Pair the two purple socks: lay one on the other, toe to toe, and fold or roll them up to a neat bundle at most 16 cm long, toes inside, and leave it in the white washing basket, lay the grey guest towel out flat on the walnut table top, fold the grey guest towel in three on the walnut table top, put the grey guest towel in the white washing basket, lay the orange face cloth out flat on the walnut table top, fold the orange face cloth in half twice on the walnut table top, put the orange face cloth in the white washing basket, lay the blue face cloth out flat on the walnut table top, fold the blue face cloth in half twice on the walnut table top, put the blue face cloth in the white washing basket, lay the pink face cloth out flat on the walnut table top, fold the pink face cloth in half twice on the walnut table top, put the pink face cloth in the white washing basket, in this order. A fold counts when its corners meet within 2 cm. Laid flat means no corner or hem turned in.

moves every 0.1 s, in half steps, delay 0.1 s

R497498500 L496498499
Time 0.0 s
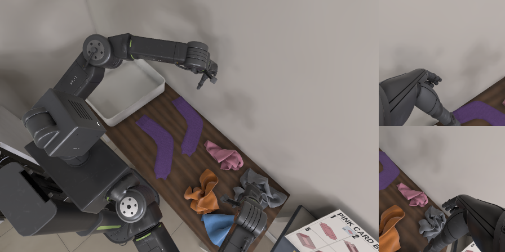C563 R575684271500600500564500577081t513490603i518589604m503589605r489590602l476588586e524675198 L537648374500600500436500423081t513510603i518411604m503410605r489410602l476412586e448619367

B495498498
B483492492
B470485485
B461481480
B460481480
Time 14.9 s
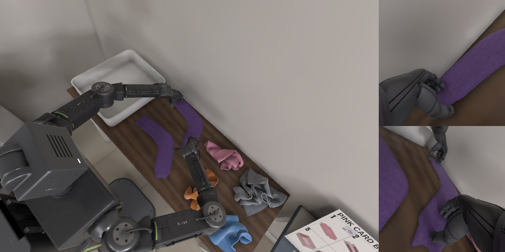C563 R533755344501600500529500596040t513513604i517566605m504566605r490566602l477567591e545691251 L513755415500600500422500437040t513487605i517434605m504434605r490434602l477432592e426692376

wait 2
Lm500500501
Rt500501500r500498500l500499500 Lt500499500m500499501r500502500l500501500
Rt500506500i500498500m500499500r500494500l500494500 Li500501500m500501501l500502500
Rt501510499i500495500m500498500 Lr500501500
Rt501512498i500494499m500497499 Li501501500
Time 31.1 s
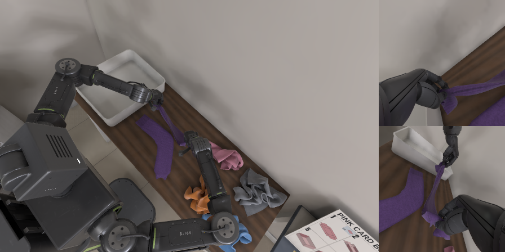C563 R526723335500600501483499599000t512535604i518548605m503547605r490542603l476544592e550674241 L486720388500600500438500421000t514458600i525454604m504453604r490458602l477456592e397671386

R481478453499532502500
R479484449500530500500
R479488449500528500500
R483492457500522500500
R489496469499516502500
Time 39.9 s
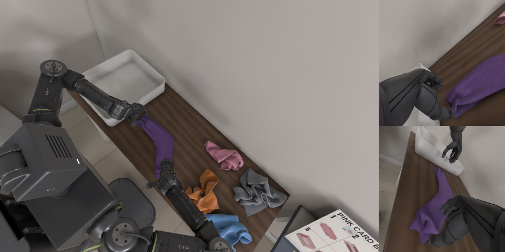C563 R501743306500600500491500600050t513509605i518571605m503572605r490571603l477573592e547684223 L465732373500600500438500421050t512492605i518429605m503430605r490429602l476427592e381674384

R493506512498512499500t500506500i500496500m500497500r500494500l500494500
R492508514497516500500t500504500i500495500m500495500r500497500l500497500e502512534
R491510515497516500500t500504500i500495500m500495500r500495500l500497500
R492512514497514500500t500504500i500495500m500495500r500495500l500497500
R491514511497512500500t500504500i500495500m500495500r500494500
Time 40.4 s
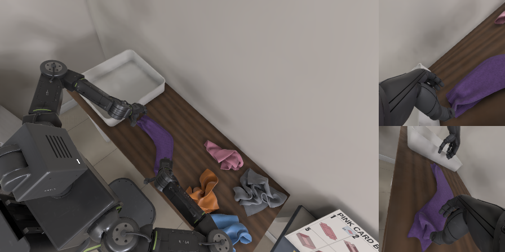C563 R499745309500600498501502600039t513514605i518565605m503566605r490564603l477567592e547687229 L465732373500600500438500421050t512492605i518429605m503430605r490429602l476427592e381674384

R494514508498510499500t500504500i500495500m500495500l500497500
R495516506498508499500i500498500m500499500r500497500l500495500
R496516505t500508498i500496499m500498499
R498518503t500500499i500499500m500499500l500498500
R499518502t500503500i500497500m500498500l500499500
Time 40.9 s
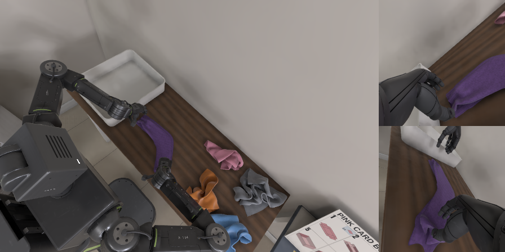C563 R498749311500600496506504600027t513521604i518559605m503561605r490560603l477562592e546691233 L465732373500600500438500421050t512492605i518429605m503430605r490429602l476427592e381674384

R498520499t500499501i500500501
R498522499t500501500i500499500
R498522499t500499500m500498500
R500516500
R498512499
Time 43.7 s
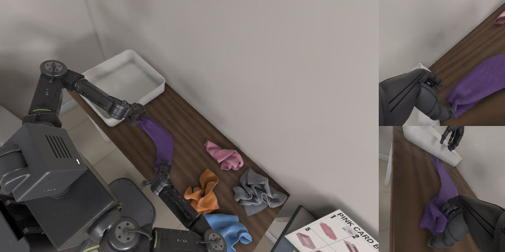C563 R498755307500600501507499600063t512503604i517579605m504579605r489576602l477577591e545694227 L465732373500600500438500421050t512492605i518429605m503430605r490429602l476427592e381674384

Rm500504501r500502500l500502499
R499502494503500500500m500502500
Ri500499500m500501500
Ri500497500m500499500
hold
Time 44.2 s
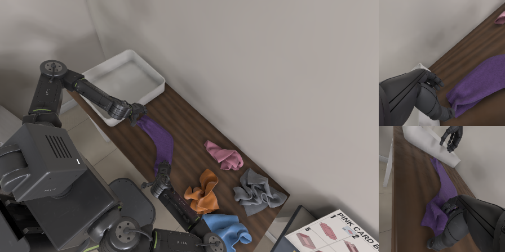C563 R498755306500600504507496600066t512501604i517578605m503581605r489578602l477578590e544694225 L465732373500600500438500421050t512492605i518429605m503430605r490429602l476427592e381674384

Ri500497501m500498501l500499500
Rm499497501
Rl501499501
Rt500502500i501500500m500501500r500498500l500500501
R500502497500500500500t501507501i500498500m500499500r500496500l500498501
Rt500501500i500499500r500499500l500499500
R500502500503500500500t500502500i500499500m500499500r500498500l500499500
Rt500505500i500497500m500498500
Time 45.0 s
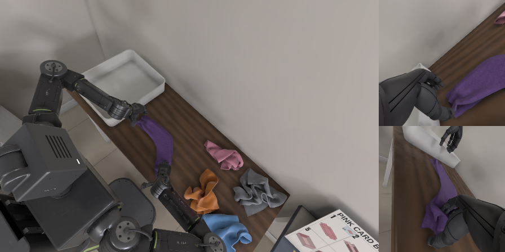C563 R498755306500600505507495600062t513505605i518578606m503580605r489576602l477574592e544695224 L465732373500600500438500421050t512492605i518429605m503430605r490429602l476427592e381674384

R500502503t500499500m500495500r500499500
Rt500501500i500496500r500498500l499501500
R499504504t500501500i500496500m500495500
R499502504t500504500i500495500m500495500r500496500l500499499
R501502506m500495500
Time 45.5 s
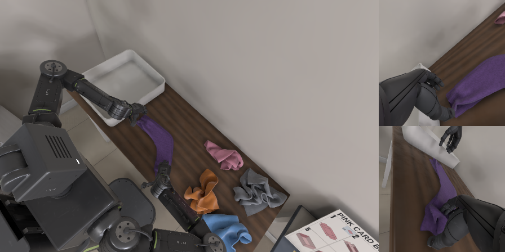C563 R498755307500600505507495600059t512503604i517573605m503576605r489573602l477574592e544695225 L465732373500600500438500421050t512492605i518429605m503430605r490429602l476427592e381674384

R501502506t500505500i500495500m500495500r500495500l500497499
R501502506t500505500i500496500m500495500l500498500
R499502504t500505500i500495500m500495500r500495500l500495500
R499502504t500505500i500495500m500495500
R501502506t500505500i500495500m500495500r500495500l500495500
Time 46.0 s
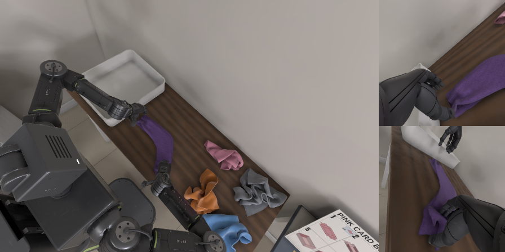C563 R498755309500600505507495600047t512509604i517567605m503569605r489566602l477568592e544695227 L465732373500600500438500421050t512492605i518429605m503430605r490429602l476427592e381674384

R501502506t500505500i500495500m500495500r500496500l500496500
R501502506497500500500t500509500i500495500m500495500r500495500l500494500
R501502506t500504500i500495500m500495500r500496500l500496500
R501502506t500504500i500495500m500495500r500495500l500495500
Rt500504500i500495500m500496500r500496500
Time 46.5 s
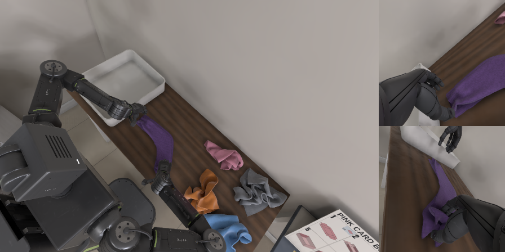C563 R498755311500600505507495600031t513517605i518560605m503562605r490559602l477560592e544695228 L465732373500600500438500421050t512492605i518429605m503430605r490429602l476427592e381674384

R500504503i500495500m500496500r500495500l500495500
R500504503t500505500i500494500m500496500r500496500
R499504504t500505500i500494500m500491501r500495500l500495500
R500504503t500505500i500494500m500496501
R500504503t500505500i500493500m500495500r500496500l500496500
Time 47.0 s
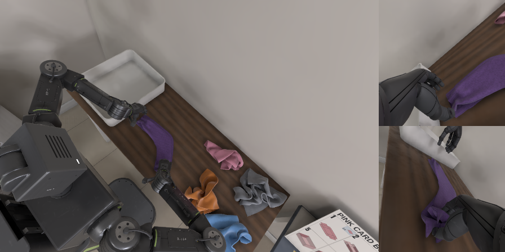C563 R498755312500600505507495600018t513523605i518554606m503555606r490552602l477553592e544695230 L465732373500600500438500421050t512492605i518429605m503430605r490429602l476427592e381674384

Rt500505500m500494500
R499504502497500500500t500505500i500495500r500497500l500497500
R500504500i500497499m500497500r500497500
R500504500t500507498i500494498m500498499r500493500l500494500
R500504500t501513495i500491497m500496498l500494500
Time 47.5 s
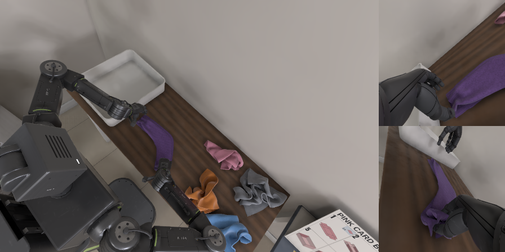C563 R498754313500600504507496600007t513529605i518547606m503549606r489547602l477549592e544695231 L465732373500600500438500421050t512492605i518429605m503430605r490429602l476427592e381674384

Rt501516494i499490497m500496498r500495500
hold
R500504497
hold
Rm501497499l500499500
hold
hold
Rm500497499
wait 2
R500500497498500499500 L498498499500502500500
R501496498e504490508 L500498500500504500500
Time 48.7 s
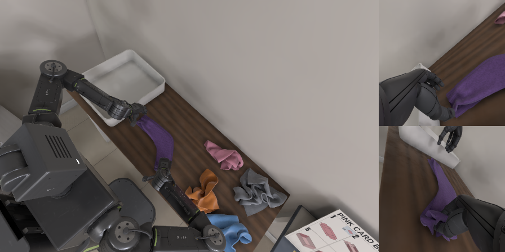C563 R498754313500600504507496600003t513530604i517545605m503548605r489542603l477542592e544695231 L465732373500600500438500421050t512492605i518429605m503430605r490429602l476427592e381674384

R500486500497500500500 L499498502500510500500
R500478503496498499500 L500496503501516498500t500499500
R498472506 L499496504501520498500i500501500
R497470510497496500500 L498496506500522500500r500501500l501501500
R499470512497496500500 L498496506500524500500m500501500
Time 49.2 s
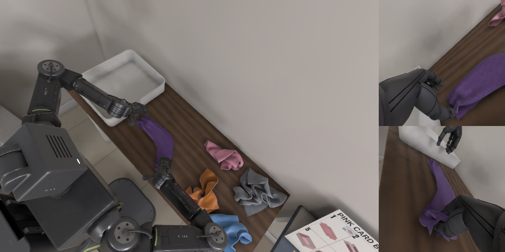C563 R498750314500600501505499600003t513531604i517545605m503548605r489542603l477542592e546692234 L465732374500600500429500429049t512491605i518430605m503430605r490429602l477428592e378673383

R499470514497496500500 L498496506500526500500m501500500l500501500
R499468517497494500500 L498498506500526500500m500501500
R500468520500492500500 L498498506498528499500
R499466524500490500500 L497498508498528499500t500495500i500503500m500502500
R499466527500488500500 L497498508500530500500t500499500i500501500m500501500r500501500l500501500
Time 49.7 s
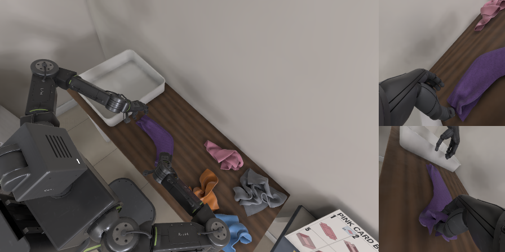C563 R498743319500600500500500600003t513531604i517545605m503548605r489542603l477542592e547688238 L465731376500600500416500445047t512490605i518431605m503431605r490430602l477429592e373672382

R500466533500486500500 L497500508501532498500
R500468536500484500500 L498500506501532498500t500501500e485488496
R499474537500484500500 L498498506500532500500
R496480538502484501500 L497498508500534500500t500499500r500501500
R496490538502484501500 L497498508500534500500i500501500m500501500
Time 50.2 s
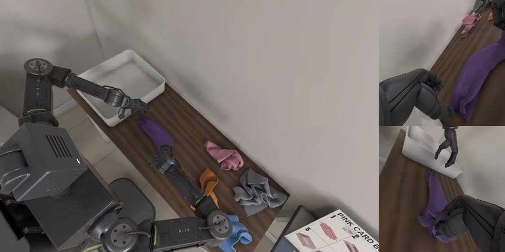C563 R498737326500600499490501599003t513531604i517545605m503548605r489542603l477542592e548684245 L464731378500600500406500465046t512490605i518431605m503431605r490431602l477430592e369669381

R496496538500484500500e498486536 L498500506500534500500t501500500i500501500m500501500l500501500
R497498540501486498500e496488538 L498500506500536500500t500495500i500503500m500501500
R495500542501486498500e495490539 L498502506500536500500t500499500i500501500r500501500
R494502544503486500500e492496540 L498502506500536500500m500501500
R493502542500484500500 L498502506501536498500
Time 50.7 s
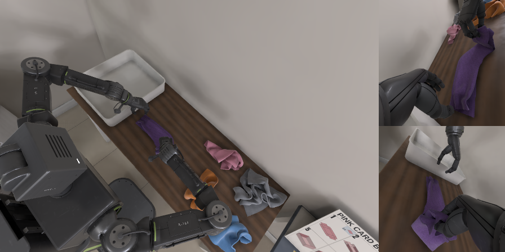C563 R497737335500600500478500598003t513531604i517545606m503548605r489542603l477542592e547681254 L464732380500600500400500492042t513487605i518433605m503432605r490432602l477431592e369668381

R492502540500486500500 L499502504501536498500
R490502535500488500500 L499502504500534500500i500501500m500501500r500501500l500501500
R490504533502488501500 L499502504500532500500
R490506530502490501500 L500504503500532500500
R491512528503490500500 L499506502498532499500
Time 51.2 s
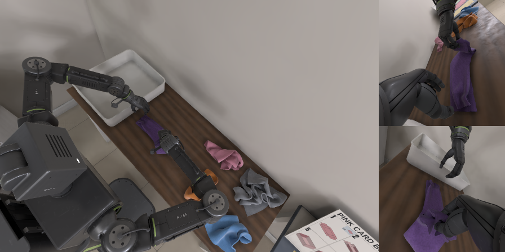C563 R495738345500600499467500595003t513531604i517545606m503548605r489542603l477542592e545681262 L464733382500600500402500521042t513488605i517434605m503434605r490433602l477432592e370668381

R492516527501492498500 L499506502498530499500t500499500i500501500
R490520525500492500500 L499506502500528497500
R489522524500492500500 L499506502501528498500
R489526521502492501500 L499506502500528497500
R490530520503492500500 L499506502500526497500r500501500
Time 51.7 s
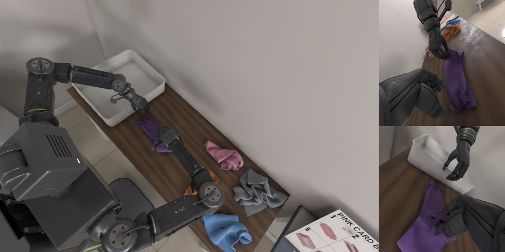C563 R493742351500600499462500592003t513531604i517545606m503548605r489542603l477542592e541683268 L463734382501600499409501541041t513487605i517435605m503434605r490433602l477432592e373670382

R491532518501494498500 L499508502498524499500
R491530515501494498500 L500508500498522499500
R491524511 L500506500498518499500
R492518507 L501504498500512497500
L500500497501506498500
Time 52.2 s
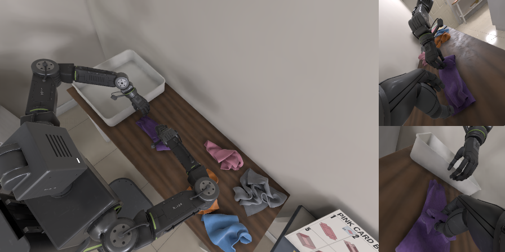C563 R491749355500600500458500591003t513531604i517545606m503548605r489542603l477542592e539687272 L463736383503600498417503556040t513487605i517435605m503434605r490434602l477432592e375672383

hold
hold
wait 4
L502500497
hold
hold
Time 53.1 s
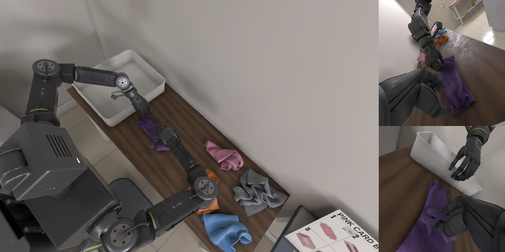C563 R491750355500600500458500591003t513531604i517545606m503548605r489542603l477542592e538687272 L464737383503600498418504557040t513487605i517435605m503434605r490434602l477432592e376672383

L500498497
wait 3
R500500497 L500502497500502500500
R500504497 L500506497500506500500t500501500i500499500r500499500
R500506497 L501514496498510499500
R500510497 L501520496498512499500
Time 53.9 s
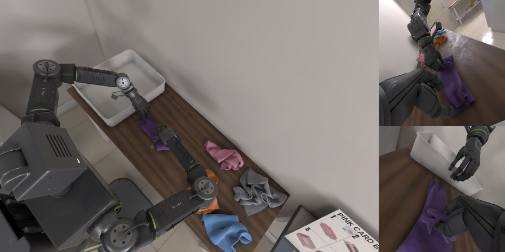C563 R491750355500600500458500591003t513531604i517545606m503548605r489542603l477542592e538688272 L464738383503600498420504559041t513488605i517434605m503434605r490433602l477432592e376673383

R500508497 L499524494498512499500e513510503
R500506497e499496504 L498524496e515506504
Rt501511496i500494497m500497499r500501500l500502500 L500522497
Rt500503499i501500499m500501500r500506500l500505500 L500518497501502498500
R501498496t500497501i501505500m500503501r500509500l501507500 L500516497
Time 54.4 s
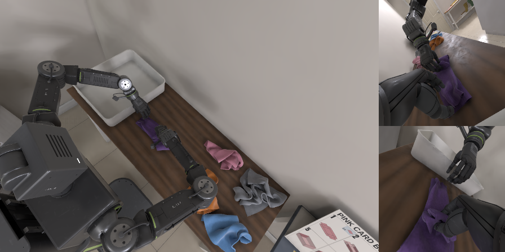C563 R491752355500600500458500591003t513531604i517546605m503548605r489544603l477544592e538687272 L464743383504600496423505564042t513488605i517434605m503434605r490433602l477432592e379675383

R500498493m500502500l500507500 L500514497
Rt499492500i500508500m500506500r500507500l500509500 L500514497500500500500
R500496493t500497500i500503500m500502500r500502500l500504500 L500514497
R502496494t500494500i500506500m500505500r500506500l500507500 L500514497
R505492494t500498500i500502500m500502500r500503500l500503500 L500516497
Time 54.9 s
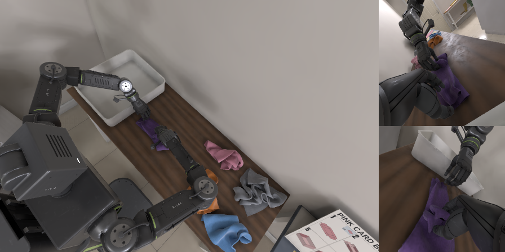C563 R491751354500600500458500591018t513524605i518555605m503555605r489555603l477556592e539687272 L464747383504600496423506564042t513488605i517434605m503434605r490433602l477432592e379676383

R506478492t500495500i500504500m500504500r500505500l500505500 L500516497
R507458490t500498500i500501500m500502500r500502500l500502500 L500518497
R511440489t500497500i500503500m500503500r500504500l500504500 L500518497
R514430485r500502500l500502500 L500518497
R519434482t500497500i500503500m500503500r500503500l500503500 L500516497
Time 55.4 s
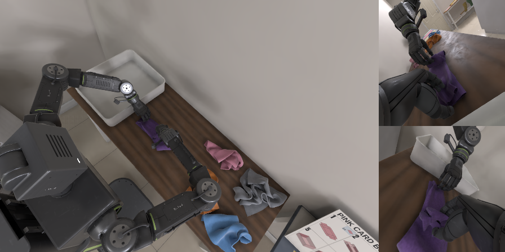C563 R493742353500600501458500591025t513521605i518558605m503558605r489559603l477561592e541682269 L463751383504600496423505564042t513488605i517434605m503434605r490433602l477432592e380678383

R524442478499504502500 L501514498
R535450474499510502500t500497500i500503500m500503500r500503500l500503500 L501512498
R546456467500516500500 L500510497
R558460461500522500500t500497500i500503500m500503500r500503500l500503500 L500508497
R569462457500528500500e522472439 L500508497
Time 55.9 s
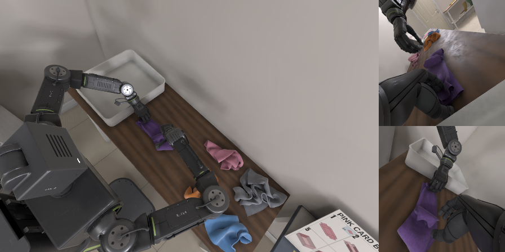C563 R503730346500600501468500595034t512516605i518563605m503563605r489563603l477565592e546676260 L464754383504600496423506564042t513488605i517434605m503434605r490433602l477432592e381680383

R577466453500534500500t500497500i500503500m500503500r500503499l500503500 L500506497
R577472453500536500500i500502500 L500504497
R565480459500530500500t500498500r500502500l500502500
R546488470497522500500t500498500 L500504497
R526494482 Lm500499500
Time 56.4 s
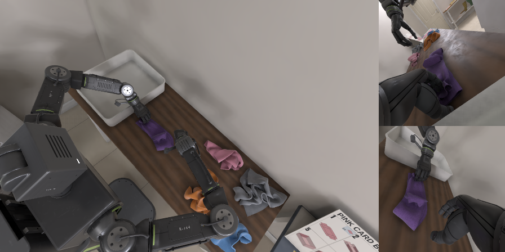C563 R517725338500600501489499599039t512514604i518565605m503565605r489566602l477568592e550672246 L464755383504600497423506564041t513488605i517434605m503434605r490433602l477432592e381680383

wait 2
Li501498500
hold
Lt500499500i500499500r500502500l500502500
L500502497t500495499i500503500m500501500r500506500l500506500
L501502496t500490499i500505500m500502500
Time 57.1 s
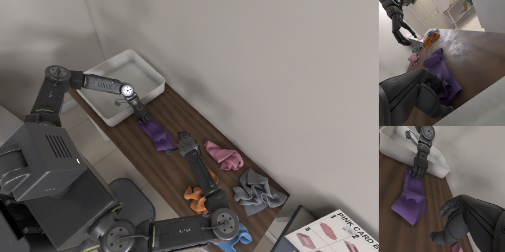C563 R518725337500600500491500600040t512513604i518565605m503565605r489567602l477568592e550672245 L464755383504600497423506564040t513487604i518434605m503434605r490435602l477434592e382680383

L505502494t501486498i500508499m500504500r500504500
L506502492502500501500t501491499r500503500l500503500
L506502492t500503501i500501500m500501500
L506502492t499501502i500503501m500504501r500505500l500505500
L506502492t499500501
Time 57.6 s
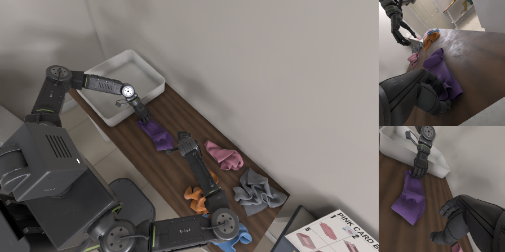C563 R518725337500600500491500600040t512513604i518565605m503565605r489567602l477568592e550672245 L465755381504600497423505564026t513479604i518441605m503440605r490442602l476440592e382680383

L506502492t500496500i500503501m500504501r500505500l500505500
L506502492500500503500t500496500i500504500m500505500r500504500l500504500
L506502492t500496500i500504500m500505500r500505500l500505500
L506502492t500496500i500504500m500505500
L505502494502500501500t500495500i500503501m500504501r500504500l501504500
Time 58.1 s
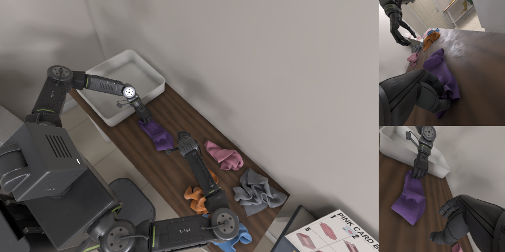C563 R518725337500600500491500600040t512513604i518565605m503565605r489567602l477568592e550672245 L467755380503600497423505564012t513473605i518449605m503448605r490449602l476448592e384680384

L502502494i500503501m500504501
L502504494t500494499i500501500m500501500r500504500l500504500
L502504494t501488496i500505498m500503498r500505500l500505500
Lt501484494i500507497m500504498
Ll500503500
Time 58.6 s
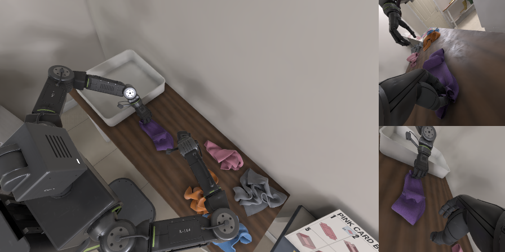C563 R518725337500600500491500600040t512513604i518565605m503565605r489567602l477568592e550672245 L468755379503600497423504564001t513466604i518453604m503452604r490456602l477455592e384680384

L500502497
hold
hold
L501502496
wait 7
L500498497
L500494497
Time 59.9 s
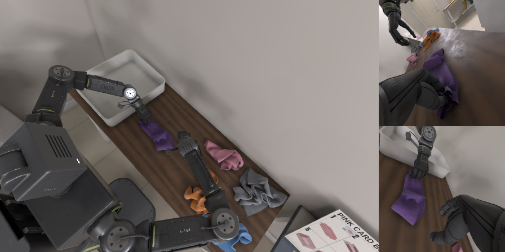C563 R518725337500600500491500600040t512513604i518565605m503565605r489567602l477568592e550672245 L468755379503600497423504564000t513466604i518454604m503453604r490456602l477455592e385680384

L501486496502500501500
L502478494e506480505
L505470494503500502500e506480505
L509466492503500502500e505482504
L510466490502500504500e508484503
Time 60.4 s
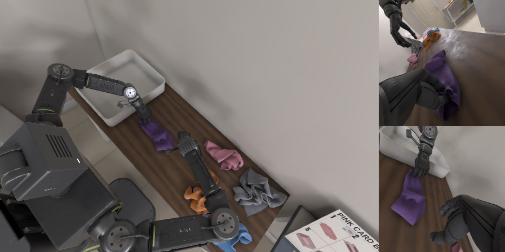C563 R518725337500600500491500600040t512513604i518565605m503565605r489567602l477568592e550672245 L469750378502600499423502564000t513466603i518453604m503452604r490456602l477455592e385677384

L511466489502500504500
L513466487504500505500
L515464484505500506500
L520462480505502506500
L524462478507502508500
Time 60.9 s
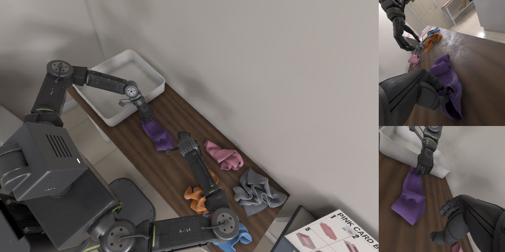C563 R518725337500600500491500600040t512513604i518565605m503565605r489567602l477568592e550672245 L471743376498600501423498564000t513466603i518453604m503452604r490456602l477455592e387673385

L527464475508500509500
L528466474508500509500
L530472475508500509500
L531478473508500509500
L532488472508500509500
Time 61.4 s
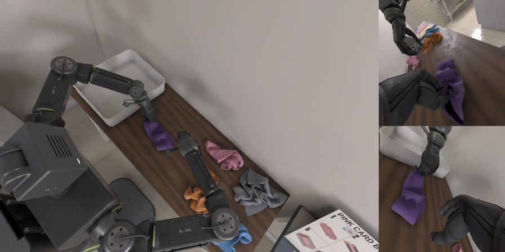C563 R518725337500600500491500600040t512513604i518565605m503565605r489567602l477568592e550672245 L478736371490599508424488564000t513466603i518453604m503452604r490456602l477455592e395668386

L533492470508500509500e554482501
L534496468508500509500e557484498
L537494468508500509500e559484495
L536496467508500509500e560488494
L534496468507500508500e557488491
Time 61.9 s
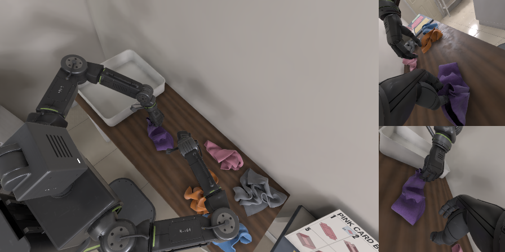C563 R518725337500600500491500600040t512513604i518565605m503565605r489567602l477568592e550672245 L485735365484598513425479563000t513466603i518453604m503453604r490456602l477455592e408665386

L533498470507500508500
L532498472507500508500
L529500472506500505500
L527504475506500505500
L524510476506500505500
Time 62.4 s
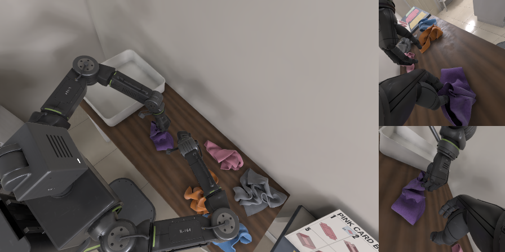C563 R518725337500600500491500600040t512513604i518565605m503565605r489567602l477568592e550672245 L493735359478596519427471561000t513466603i518453604m503453604r490456602l477455592e419663383

L523516477505502506500
L523520477504502505500
L521526479505502504500
L520530480505502504500
L519532482505502504500
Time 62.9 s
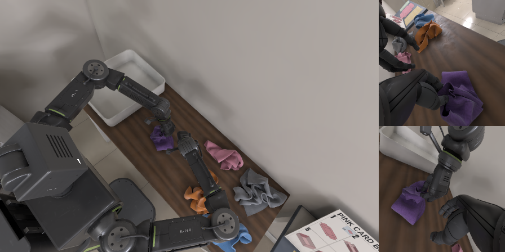C563 R518725337500600500491500600040t512513604i518565605m503565605r489567602l477568592e550672245 L498739355474594522429466561000t513466603i518453604m503453604r490456602l477455592e428665380

L518534483503504502500
L515534484503504502500e536516482
L510528487
L506518492
L501508496
